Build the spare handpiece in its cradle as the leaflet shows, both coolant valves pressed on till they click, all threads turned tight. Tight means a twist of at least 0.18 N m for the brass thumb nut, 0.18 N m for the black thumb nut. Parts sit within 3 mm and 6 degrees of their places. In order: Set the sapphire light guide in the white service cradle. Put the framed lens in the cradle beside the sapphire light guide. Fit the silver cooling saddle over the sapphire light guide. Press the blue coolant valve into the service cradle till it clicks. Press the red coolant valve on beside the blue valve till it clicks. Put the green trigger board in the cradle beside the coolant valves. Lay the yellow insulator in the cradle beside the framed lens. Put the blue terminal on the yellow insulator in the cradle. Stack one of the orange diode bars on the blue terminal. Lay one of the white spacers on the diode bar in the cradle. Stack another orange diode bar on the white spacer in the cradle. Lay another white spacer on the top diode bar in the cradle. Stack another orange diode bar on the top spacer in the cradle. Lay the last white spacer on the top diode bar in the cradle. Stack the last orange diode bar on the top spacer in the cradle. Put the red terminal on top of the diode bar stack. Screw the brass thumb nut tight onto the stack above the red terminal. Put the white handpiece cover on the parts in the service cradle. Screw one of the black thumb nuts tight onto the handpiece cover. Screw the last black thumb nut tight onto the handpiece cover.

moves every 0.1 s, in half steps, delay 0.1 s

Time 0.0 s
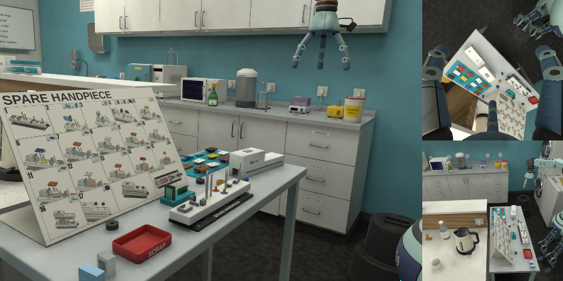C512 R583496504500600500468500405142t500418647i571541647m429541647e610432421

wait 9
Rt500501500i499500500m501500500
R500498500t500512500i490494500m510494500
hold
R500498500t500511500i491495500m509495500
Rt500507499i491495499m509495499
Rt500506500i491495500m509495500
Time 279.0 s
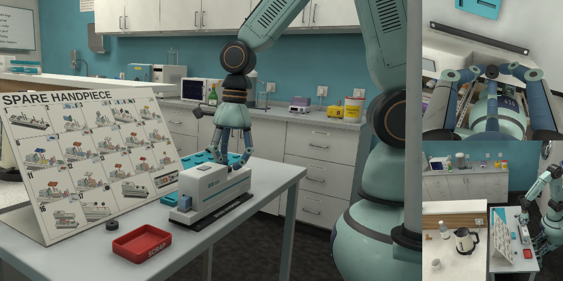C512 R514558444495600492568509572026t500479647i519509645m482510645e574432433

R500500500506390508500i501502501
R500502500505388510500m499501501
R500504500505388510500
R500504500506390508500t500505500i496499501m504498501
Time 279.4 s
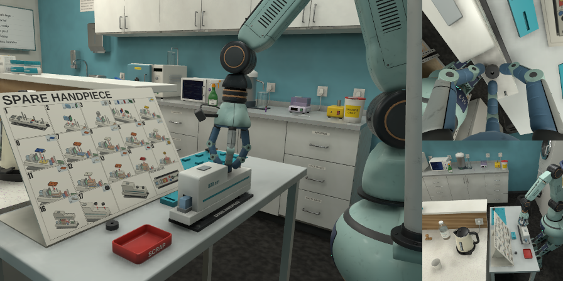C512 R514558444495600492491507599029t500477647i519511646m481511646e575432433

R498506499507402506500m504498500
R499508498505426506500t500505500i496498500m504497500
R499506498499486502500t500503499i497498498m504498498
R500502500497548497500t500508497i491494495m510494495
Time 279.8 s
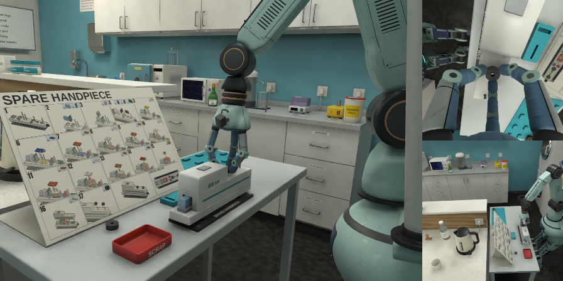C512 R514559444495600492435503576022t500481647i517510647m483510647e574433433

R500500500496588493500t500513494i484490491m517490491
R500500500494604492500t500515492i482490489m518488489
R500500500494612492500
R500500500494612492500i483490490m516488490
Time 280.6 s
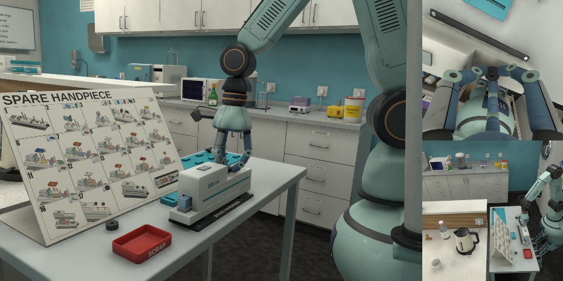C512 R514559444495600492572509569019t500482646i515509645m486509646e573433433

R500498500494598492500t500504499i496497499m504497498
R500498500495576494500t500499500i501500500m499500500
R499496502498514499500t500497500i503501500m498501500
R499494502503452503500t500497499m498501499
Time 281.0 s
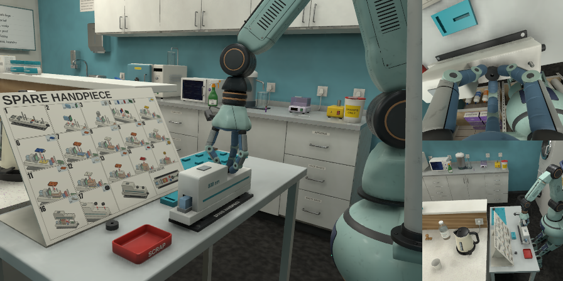C512 R514559444495600492599506515022t500480647i516509646m484510647e573433433

R499494502505412506500i502501500
R502494501506396508500t500499500i501500500
R502496501506390508500i501500500m499501500
R502498501506388508500t500499501i501501501m498501501
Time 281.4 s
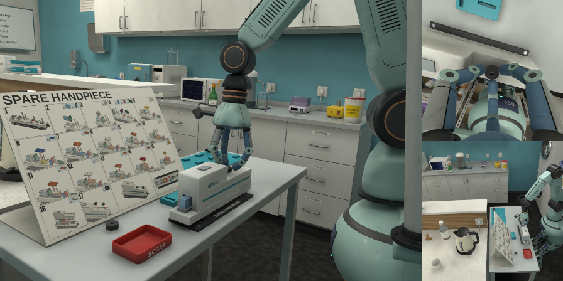C512 R514558444495600493568509572026t500478646i518510646m482511646e574432433

R500500500506388508500t500499500i502501501
R500502500506388508500
R500504500506388508500m499500500
R500506500506390508500t500505500i496498500m504497500
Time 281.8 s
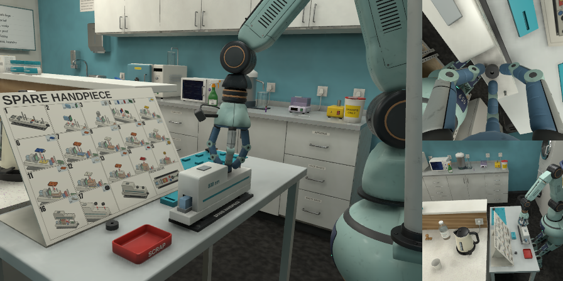C512 R514558444495600493491507599029t500477646i519511646m481512647e575432433

R499506498504404507500t500504500
R499506498503426505500t500504500
R498504499500486500500t500502499i497498498m503498498
R500502500497548497500t500507497i491494495m509495495
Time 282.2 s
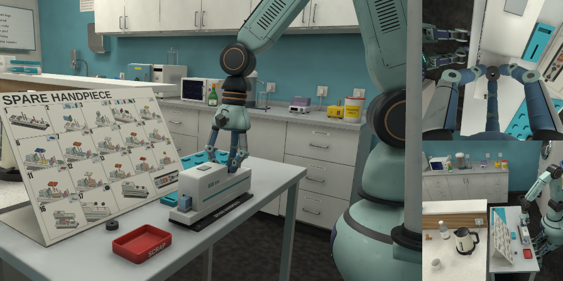C512 R514559444495600492435503576022t500480647i517510647m484509647e574433433

R500502500495588494500t500512494i485491491m515492491
R500500500494606492500
R500500500494610492500t500513494i483492491m515491492
R500500500494612492500t500513494m515491492
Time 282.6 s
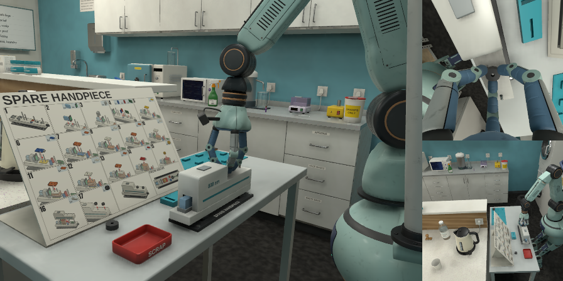C512 R514559444495600492496508600020t500481646i516508645m485509645e573433433

R500500500495612490500m515491491
R499500502495612490500
R499500502494612492500
R500500500494608492500t500510495i488494494m512494494
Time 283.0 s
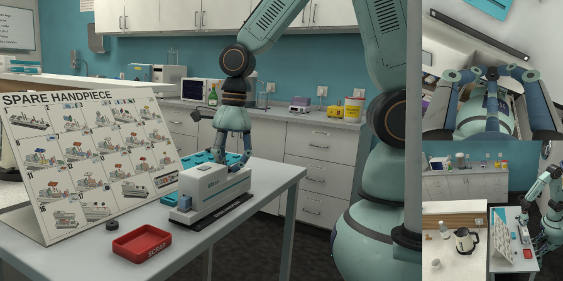C512 R514559444495600492572509569019t500481646i515508645m485508645e573433433

R500500500494598492500t500503498i496498498m504498498
R499498502495576494500t500499500i501500500m499501500
R499496502500514500500t500498500i502501500m498501499
R502494501503452503500t500498500m499500499
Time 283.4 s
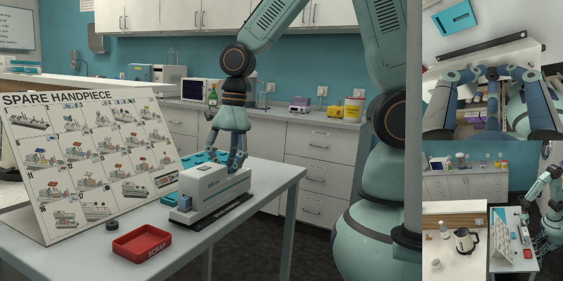C512 R514559444495600492599506514022t500480646i516508645m483510646e573433433

R502494501505414506500
R499494502506396508500m501500500
R499496502506390508500
R502498501506388508500i501501501m499501501
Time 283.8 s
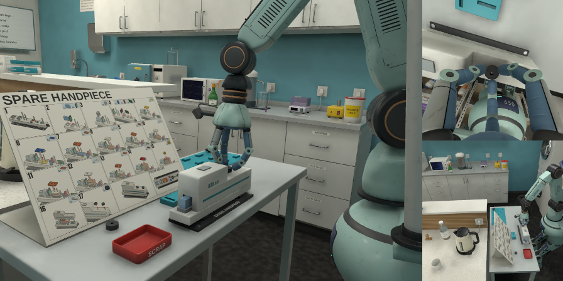C512 R514558444495600493569509572024t500478646i517509645m483509645e574432433

R502500501506388508500t500499501i502502502m498502501
R500502500506388508500
R498504499506388508500
R499504498504390507500t500505500i496498500m503498500
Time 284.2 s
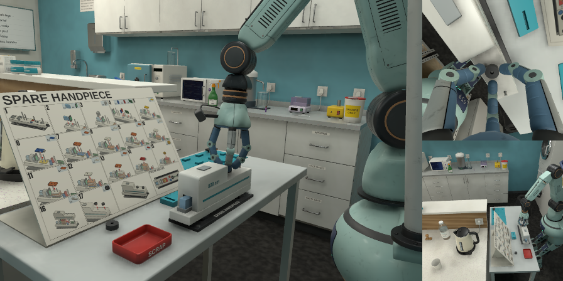C512 R514558444495600493502507600027t500478647i519510646m482511646e574432433

R501506498504404507500
R500506500505420506500m504498500
R498504499503454503500t500504498i495497497m504497498
R500502500499484502500t500509495i488491493m511494494
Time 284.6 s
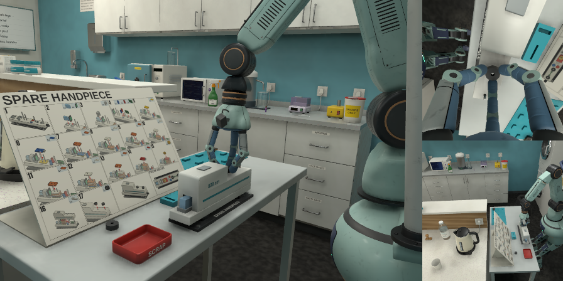C512 R514559444495600492435503576022t500481647i517511647m484509646e574433433

R500502500500498500500t500514493i482488489m517490490
Rt500510495i488490493m511494494
R500500500500500500500t500509496
Ri490491494
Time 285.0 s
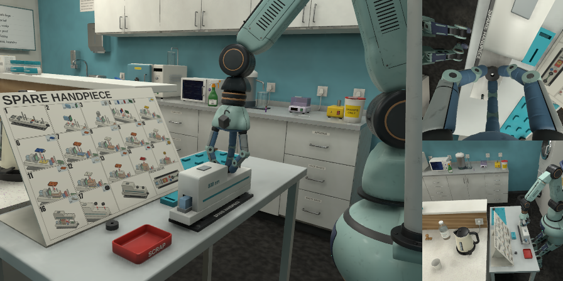C512 R514559444495600492430502571019t500482646i515510646m485509645e573433433

hold
R500500500500504500500i490490494
R501500498499530498500
R501500498497560495500
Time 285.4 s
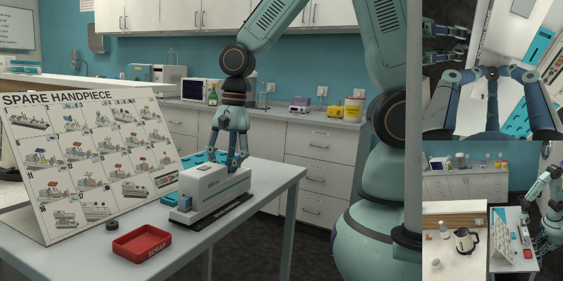C512 R514559444495600492433502574019t500482646i515509646m485509645e573433433

R501500498495582494500t500510495i488490493m510493494
R501500498496596493500t500512495i486490492m512491493
R500500500494602492500t500513494i484489491m513490492
R500500500494604492500t500514493i483489489m514489491
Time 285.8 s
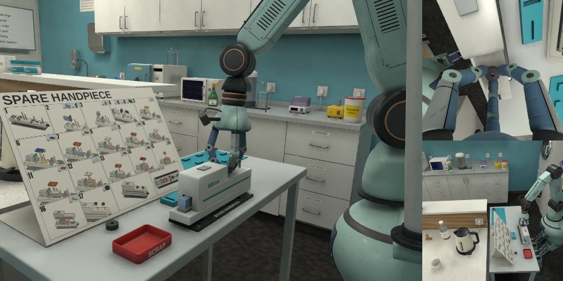C512 R514559444495600492480506598019t500482646i516509646m486509645e573433433

R500500500494606492500i483489490
R499500498494604492500
R499500498494602492500
R498500499496602493500
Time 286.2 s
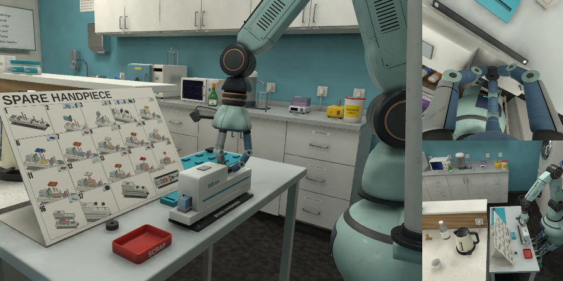C512 R514559444495600492563509577019t500482646i515509645m486509645e573433433

R498500499496604493500
R498500499494602492500t500511495i488491494m511492494
R498500499493590494500t500504498i496497498m504497498
R498498499495568494500t500499500i501500500m499500500
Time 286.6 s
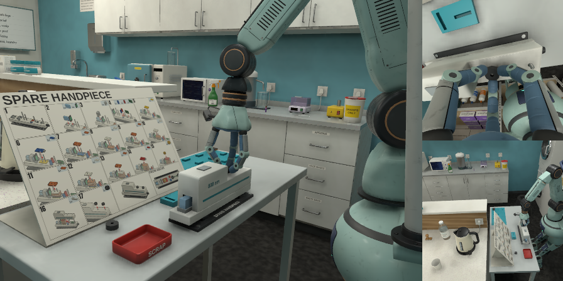C512 R514559444495600492599506513019t500482646i515509645m485509646e573433433

R499496502500512500500t500497500i502501500m498501499
R499496502503456503500
R501494502505420506500
R502494501504404507500i501500500
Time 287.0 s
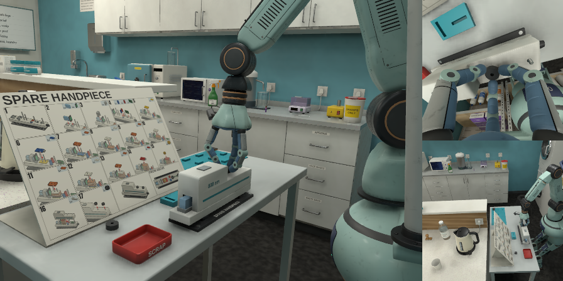C512 R514559444495600493599506516024t500479646i517510646m483510645e574432433

R502496501504398507500
R500498500506396508500t500499500i502501500m498501501
R500500500506396508500i502501501
R500500500506396508500i502501501m497501502
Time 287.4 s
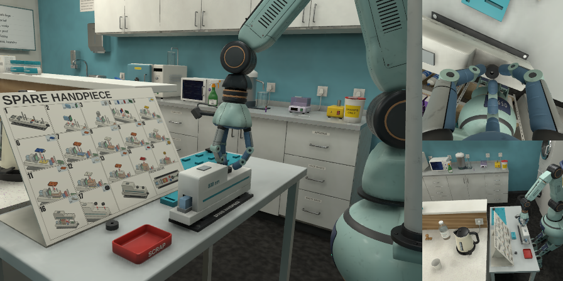C512 R514558444495600492567509574025t500479646i518510646m483510645e575432433

R500500500504396507500
R500502500504396507500t500499501
R500504500506398508500
R498506499506400508500t500504500i496498500m505497500
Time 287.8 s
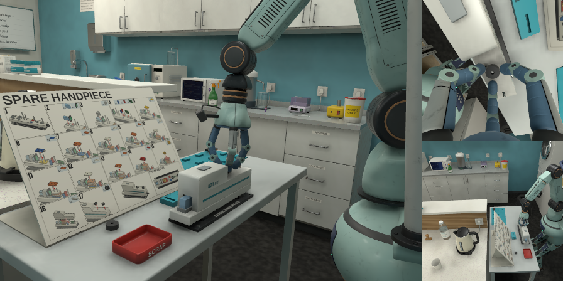C512 R514558444495600492495508600029t500478646i519511646m480511647e574432433

R499506498505412506500t500505500
R499506498505432506500t500505500
R500504500501486502500t500503499i496498498m505497498
R500502500497544497500t500508496i490493494m512494493
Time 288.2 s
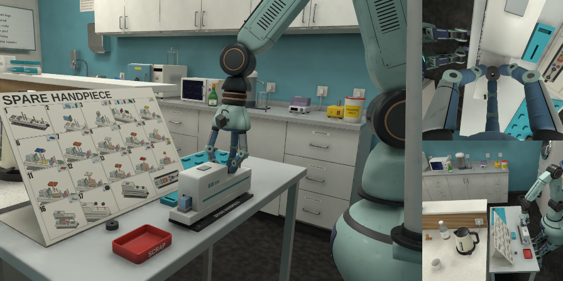C512 R514559444495600492435502576022t500481647i517510647m483509647e573433433

R500500500496580493500t500513493i483489490m518490489
R500500500494596492500t500513493i482490490
R498500499494602492500t500513493m516489490
R498500499496602493500
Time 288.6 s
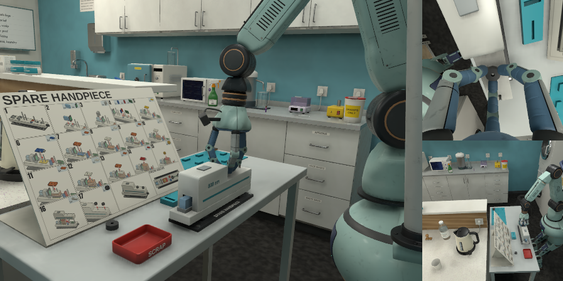C512 R514560444495600492490508599019t500482646i516508646m485509646e573433433

R498500499496602493500i482492490
R500498500494602492500i483492491
R500498500494604492500
R500500500494604492500
